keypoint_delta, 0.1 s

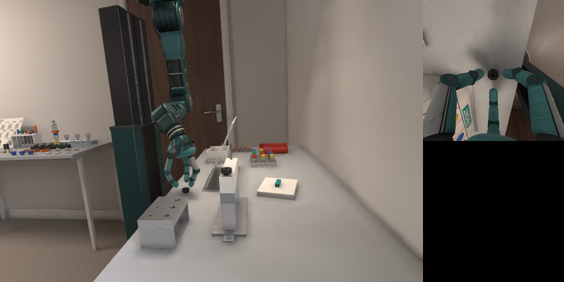R -113 274 776, 0 100 0, -80 0 60, 42, tips 0 -29 152, 25 15 152, -25 15 152. Base. Camera 317, -1 18 98, 100 7 0

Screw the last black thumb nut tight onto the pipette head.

R500501500496500503504500497t500501500i500500500m501499500 B500500500
